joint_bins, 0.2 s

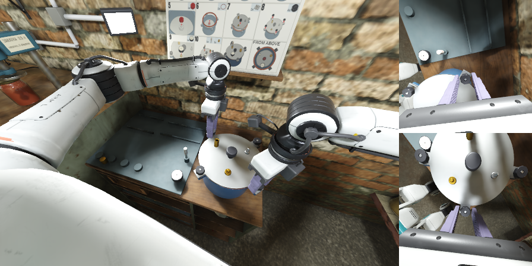R joints 97 25 -96 113 -86 85 34, 370 -58 171, 0 0 -100, 81 -59 0, 39. L joints 89 31 -88 84 89 -91 -34, 522 153 169, 1 -1 -100, 100 5 0, 39. Torso joints 317. Base. Head 25 46. Camera 143 34 567, 63 29 -72, 42 -91 0

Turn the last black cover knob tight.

127 128 128 129 126 127 41 77 126 128 129 126 128 128 212 77 130 128 128 128 128 128
